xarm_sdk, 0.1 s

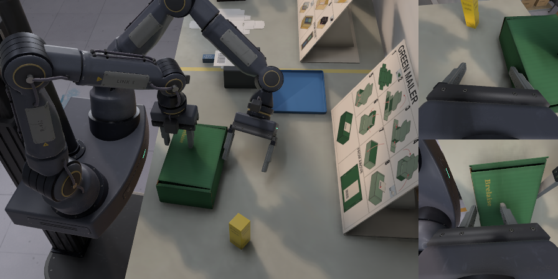R 331 -18 92, 0 0 -100, 100 1 0, 54. L 507 -20 47, -16 -75 -64, -98 20 0, 100. Base. Camera 656 -811 1039, -19 64 -74, 97 22 -6
right.set_servo_cartesian([330.7, -18.3, 91.7, -179.9, 0.2, 90.8])
right.set_gripper_position(414)
left.set_servo_cartesian([507.4, -19.9, 46.6, 179.8, -50.1, -101.5])
left.set_gripper_position(775)
base.move(0.0, 0.0, 0.0)

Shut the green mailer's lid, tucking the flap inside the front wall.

right.set_servo_cartesian([331.4, -18.3, 84.1, -177.2, 0.1, 90.3])
left.set_servo_cartesian([507.3, -19.6, 46.8, 179.7, -50.2, -101.5])
base.move(0.1, 0.1, 0.0)
